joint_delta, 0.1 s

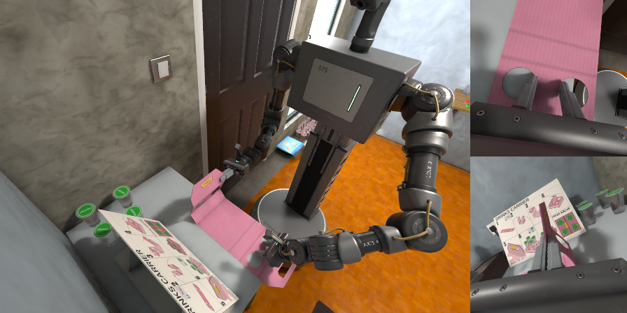R joints -10 8 -26 106 21 0 17, 522 -161 901, 99 10 7, 12 -95 -27, 1. L joints 54 29 -76 72 -51 1 36, 558 121 776, 7 -58 -81, -99 -12 0, 38. Torso joints 788. Base. Camera 911 279 1581, -53 -50 -69, -73 68 6

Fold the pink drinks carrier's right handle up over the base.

R506465464466522527400499 L500498500497499504501497 B500500500
